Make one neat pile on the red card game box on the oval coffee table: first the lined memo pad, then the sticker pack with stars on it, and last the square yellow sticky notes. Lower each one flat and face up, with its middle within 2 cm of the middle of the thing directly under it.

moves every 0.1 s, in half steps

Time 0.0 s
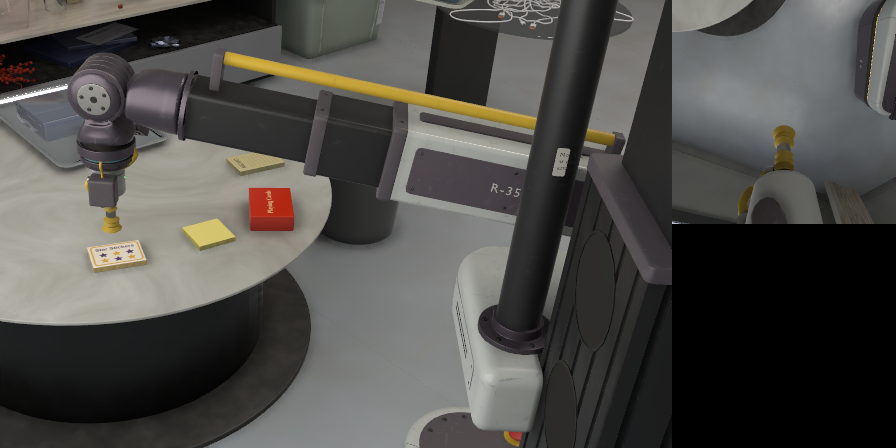C531 R436658497500600500600500500040e461613495

hold
R503502513
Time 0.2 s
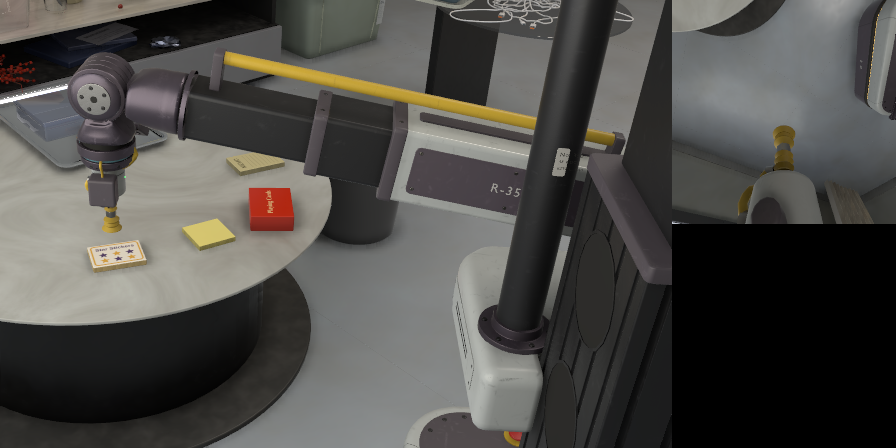C531 R436658497500600500600500500040e461613495

R505506536
R512514567
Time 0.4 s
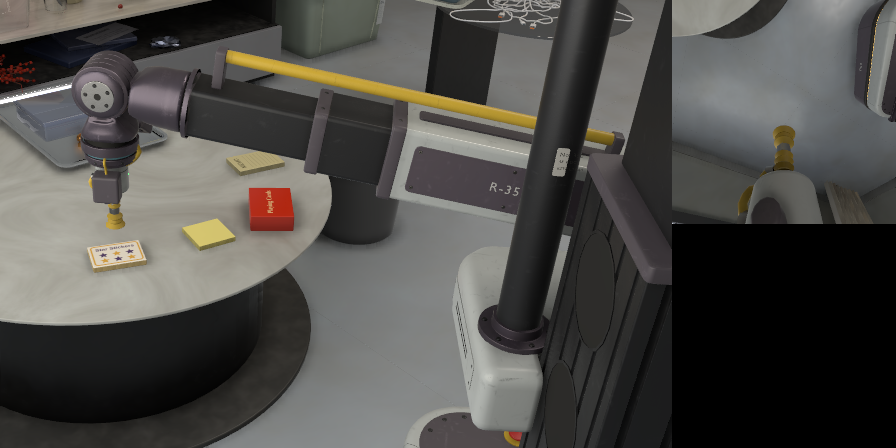C531 R437659501500600500600500500040e462613498

R515522590
R517528606
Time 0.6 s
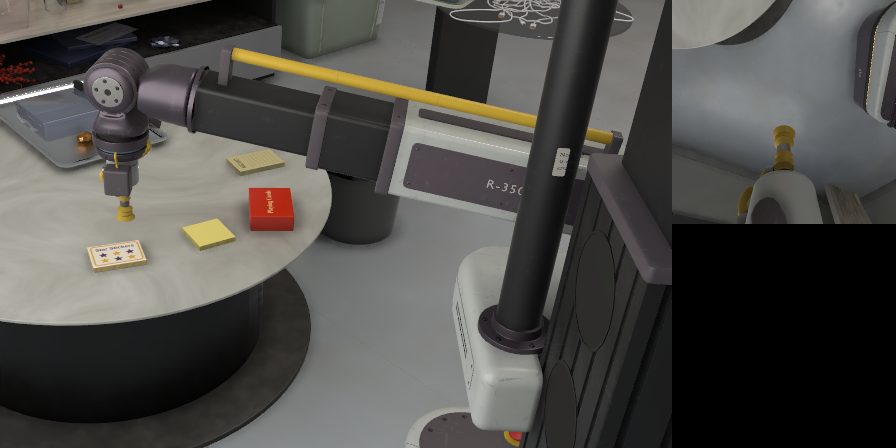C531 R439661511500600500600500500040e463615505

R519532615
R519534615
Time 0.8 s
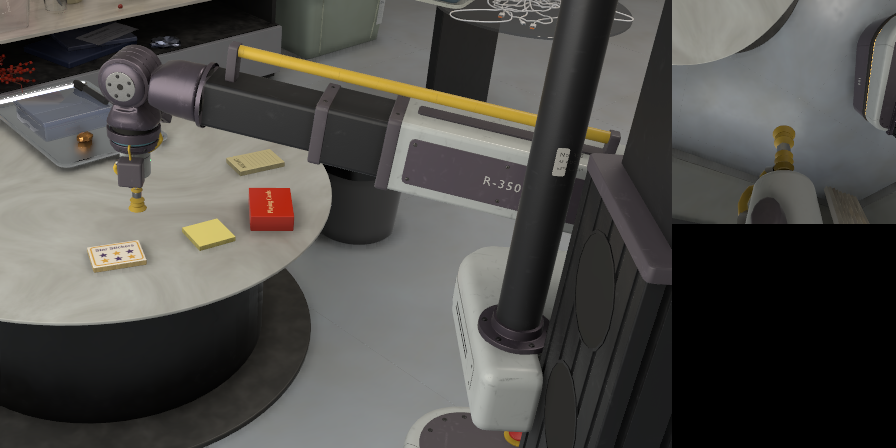C531 R441665522500600500600500500040e464618515

R520534616
R520534616
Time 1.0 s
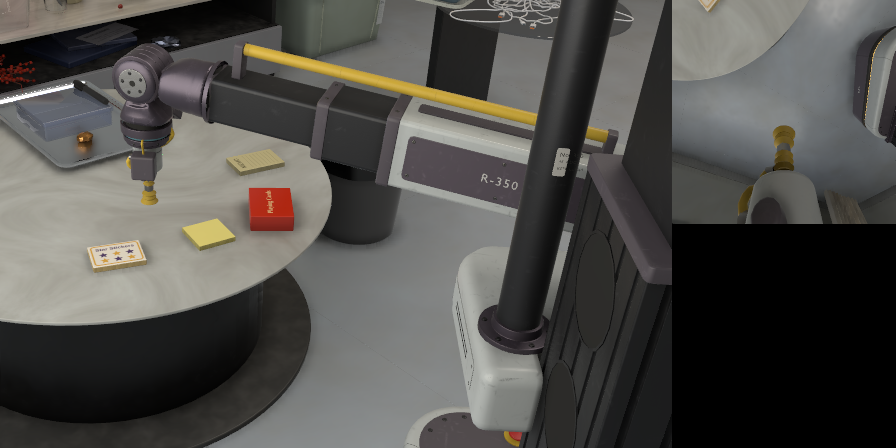C531 R442668534500600500600500500040e466621524

R518534618
R517536616
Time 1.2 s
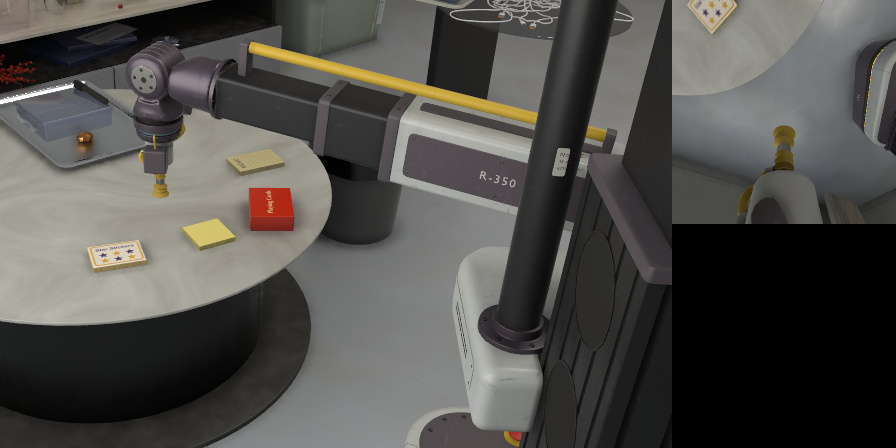C531 R444672545500600500600500500040e468624534

R518534618
R520534616
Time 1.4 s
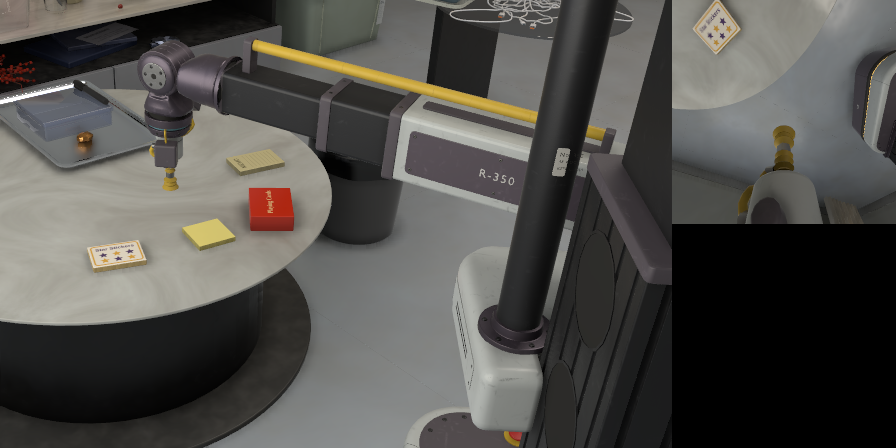C531 R446675557500600500600500500040e469626544

R520536616
R520536616
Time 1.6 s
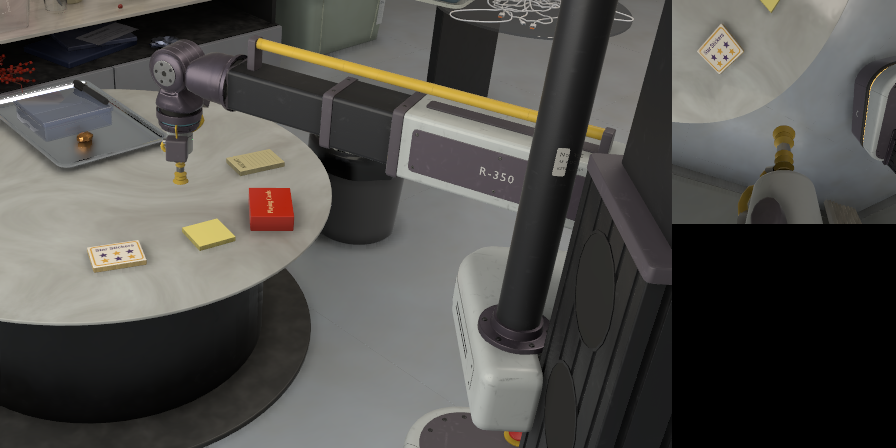C531 R448679568500600500600500500040e470630555

R519536615
R519536615
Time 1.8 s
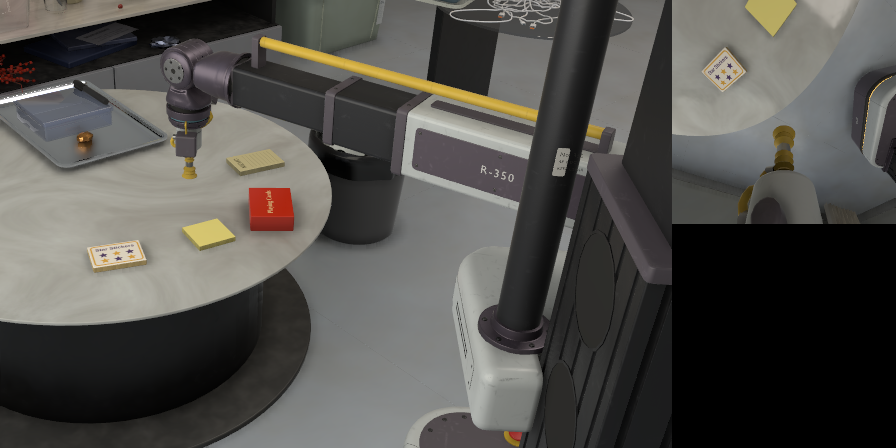C531 R450682580500600500600500500040e471633565

R519536615
R518536618
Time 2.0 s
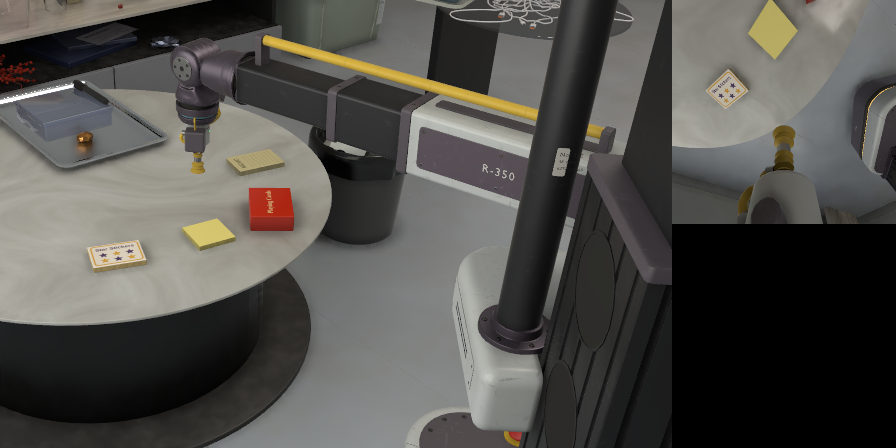C531 R452686591500600500600500500040e472636575

R519538615
R519538615
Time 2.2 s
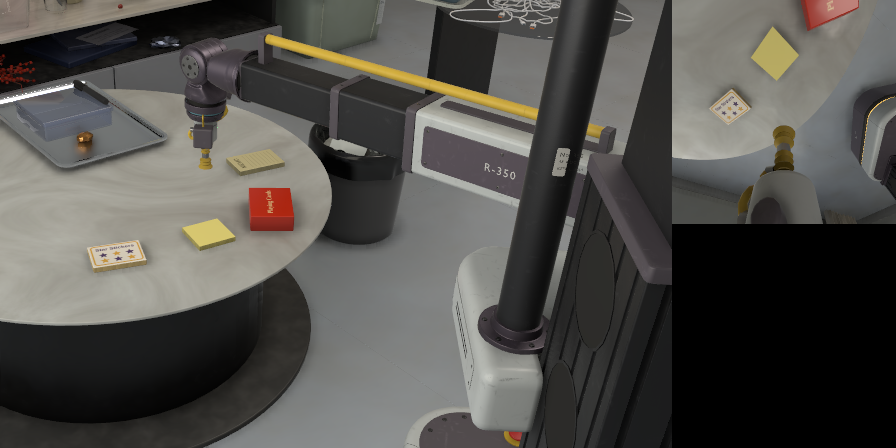C531 R454690603500600500600500500040e473639585

R519538615
R519538615
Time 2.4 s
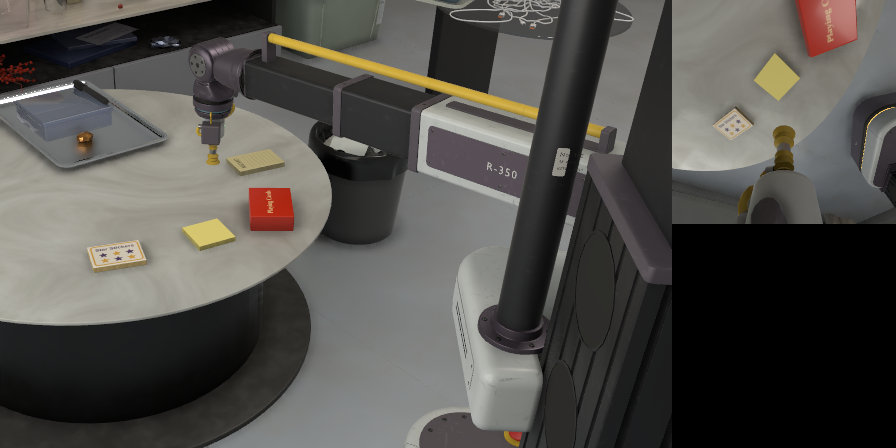C531 R455693614500600500600500500040e474642596

R519538615
R519538615
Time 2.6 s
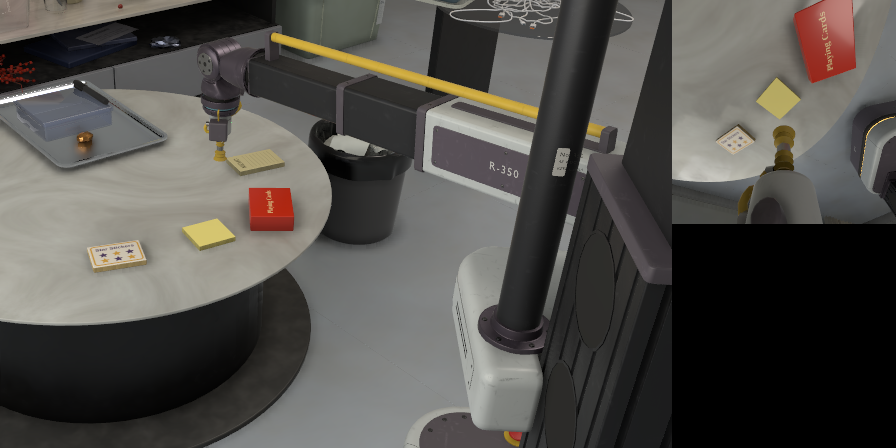C531 R457697626500600500600500500040e475646606

R519538615
R519540615
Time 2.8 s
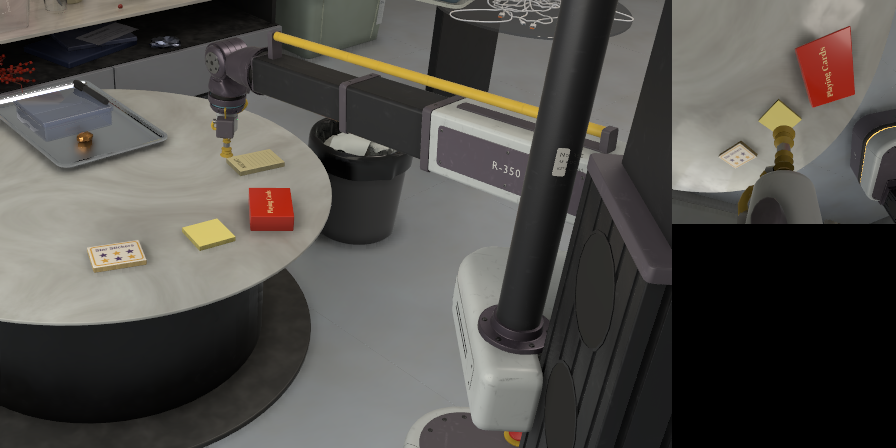C531 R459701637500600500600500500040e476649617

R519540615
R519540615
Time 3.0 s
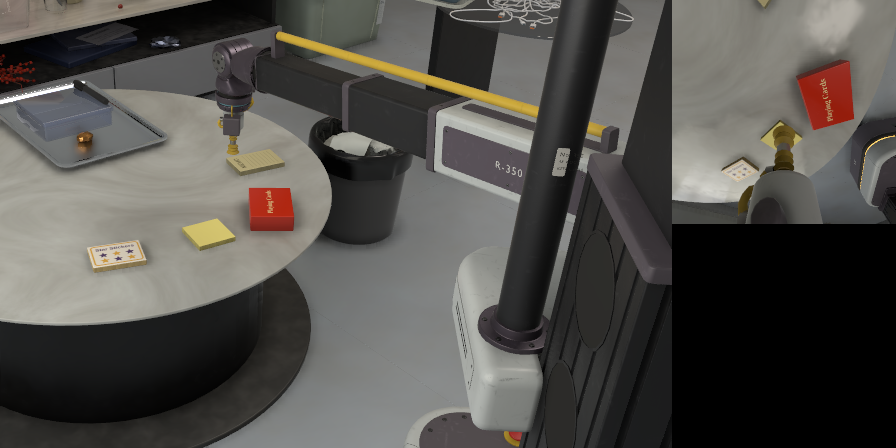C531 R461705648500600500600500500040e477653627

R517540613
R517542613
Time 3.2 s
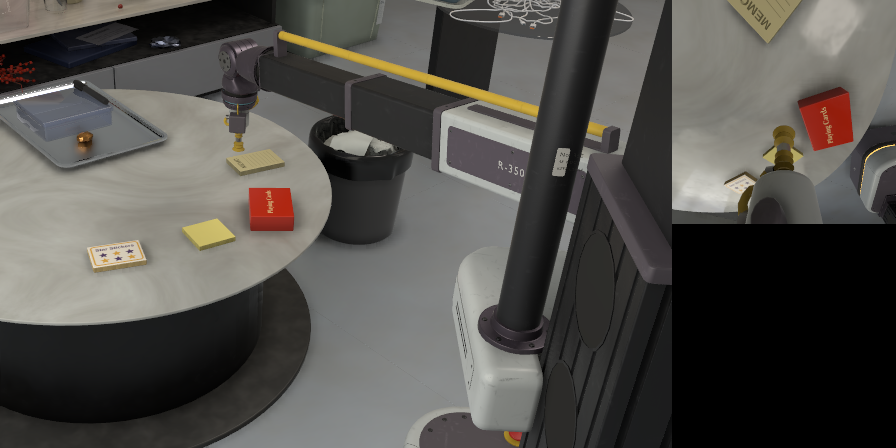C531 R463709660500600500600500500040e478657638

R519542615
R519544612
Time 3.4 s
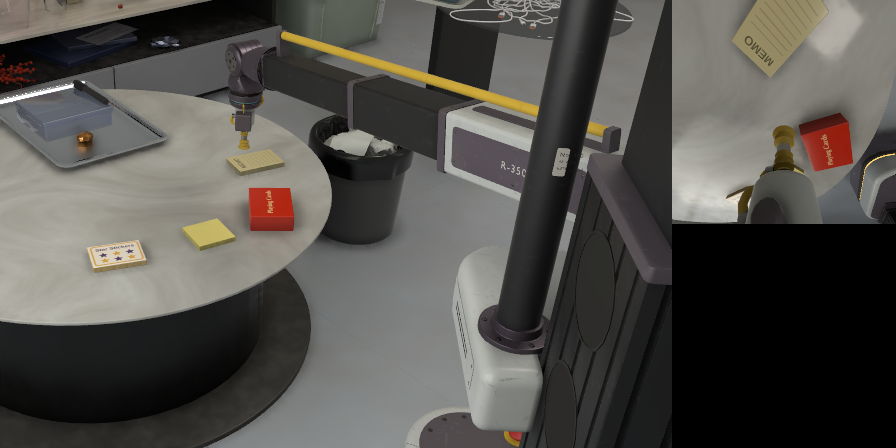C531 R465714671500600500600500500040e479661649

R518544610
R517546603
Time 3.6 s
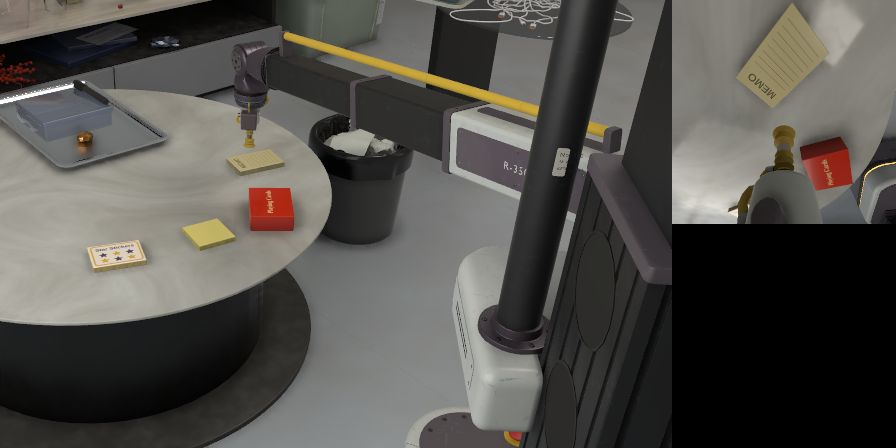C531 R466718682500600500600500500040e481665659

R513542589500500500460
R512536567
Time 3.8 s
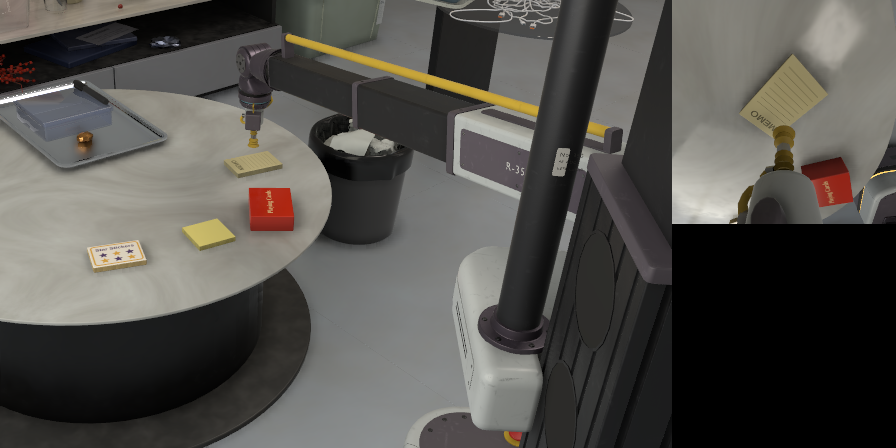C531 R468722690500600499600500500040e481669668

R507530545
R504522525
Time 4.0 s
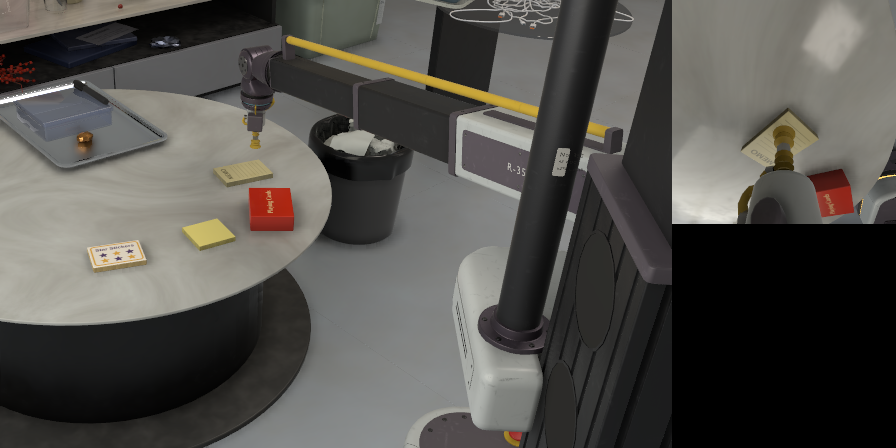C531 R468725694500600499600500500000e482672673

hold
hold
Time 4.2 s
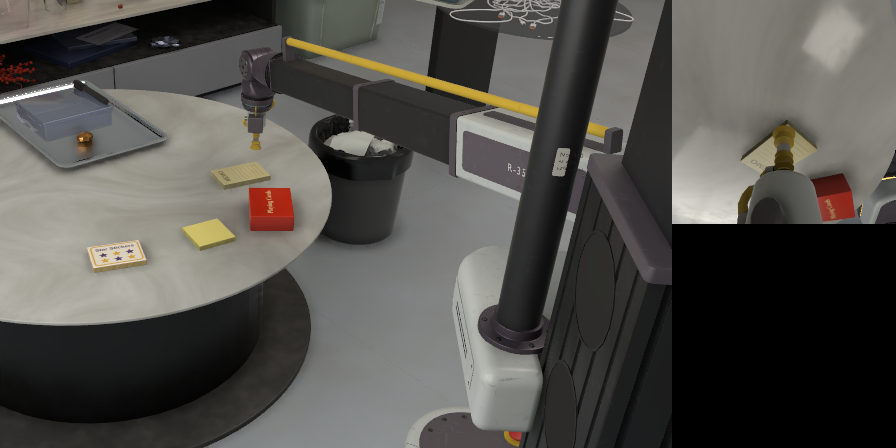C531 R469726695500600500600500500000e482673675

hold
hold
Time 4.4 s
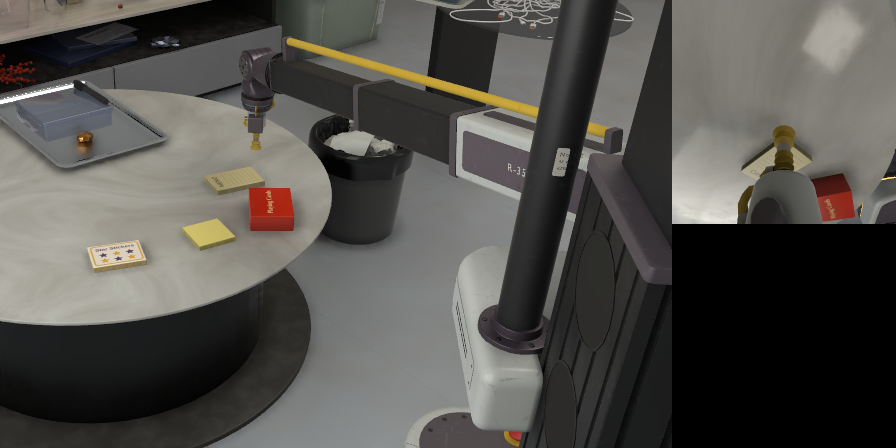C531 R469726695500600500600500500000e482673674

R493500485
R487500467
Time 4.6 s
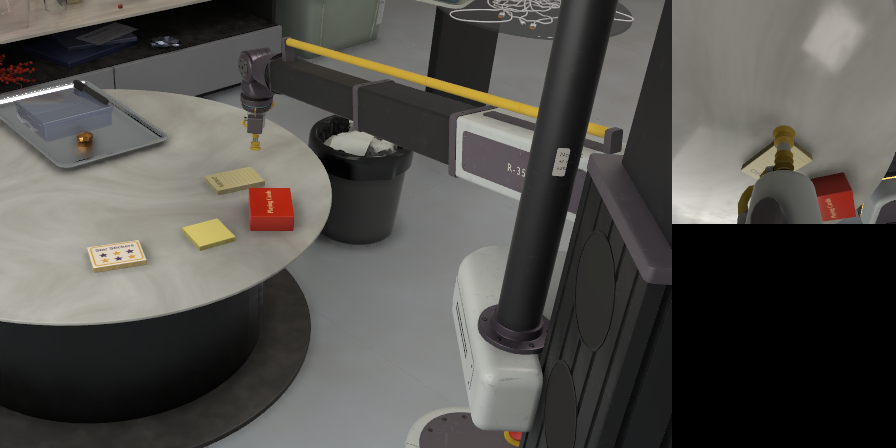C531 R468726693500600500600500500000e482673674

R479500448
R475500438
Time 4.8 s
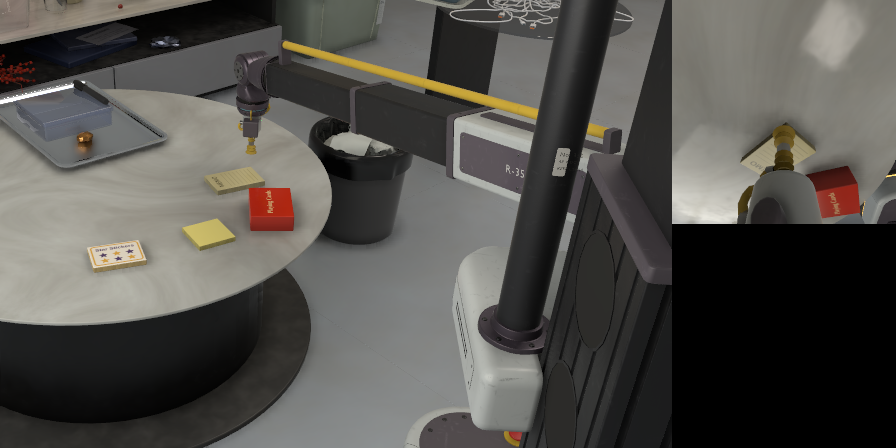C531 R466726688500600500600500500000e480673669

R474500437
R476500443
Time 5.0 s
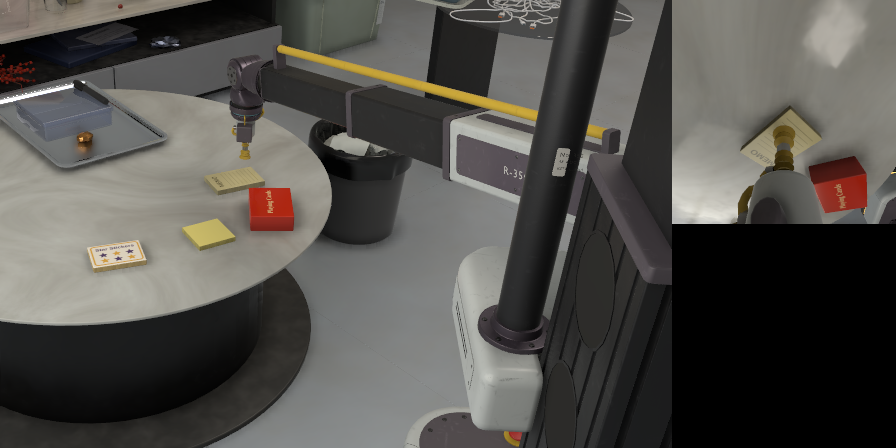C531 R463726682500600500600500500000e478673663

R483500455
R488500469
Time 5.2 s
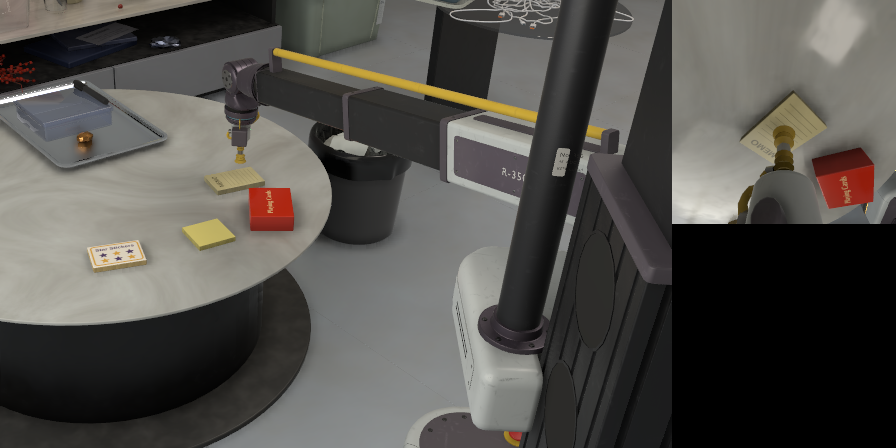C531 R461726677500600500600500500000e476673659

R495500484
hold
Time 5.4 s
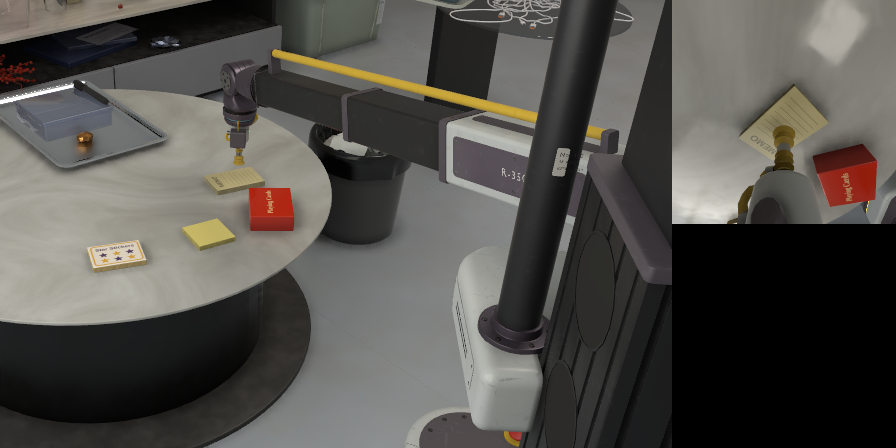C531 R461726676500600500600500500000e476673657

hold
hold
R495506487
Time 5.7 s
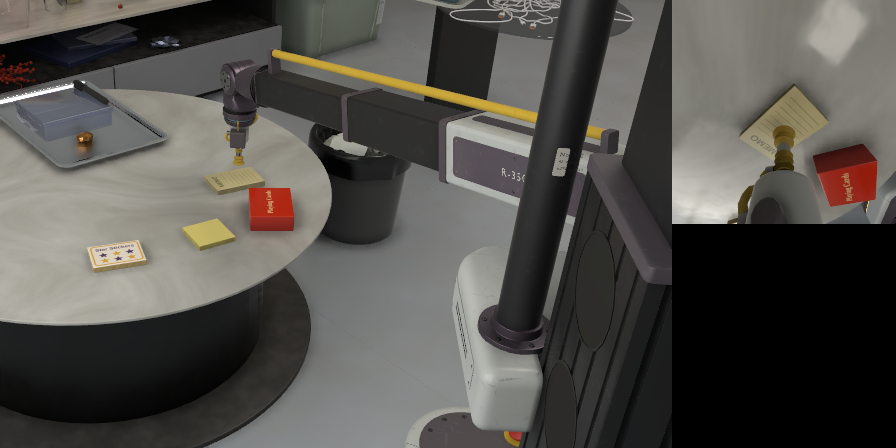C531 R461726676500600500600500500000e476673657

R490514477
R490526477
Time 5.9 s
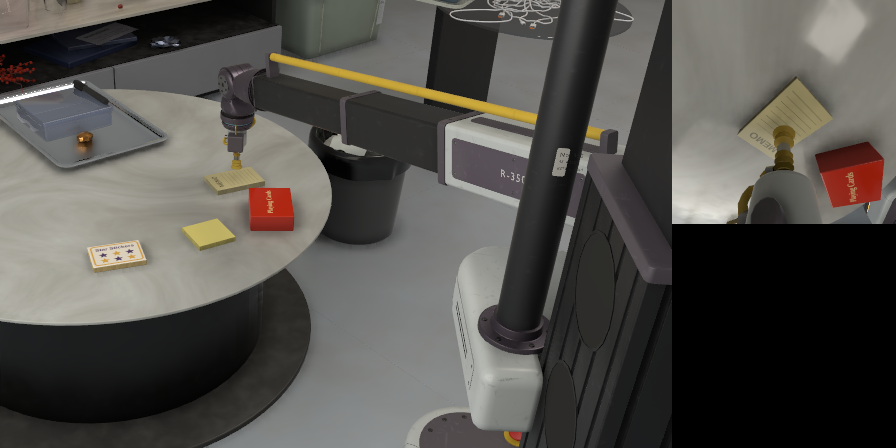C531 R460728673500600500600500500000e475674655

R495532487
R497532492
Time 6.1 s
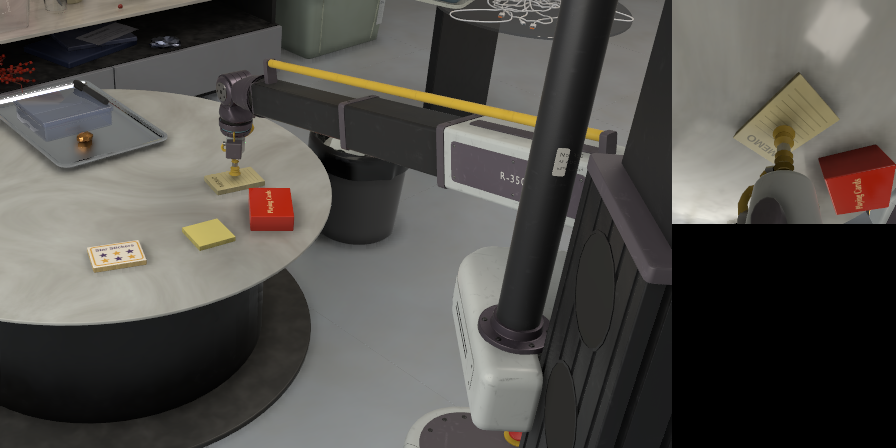C531 R459731672500600500600500500000e474677653

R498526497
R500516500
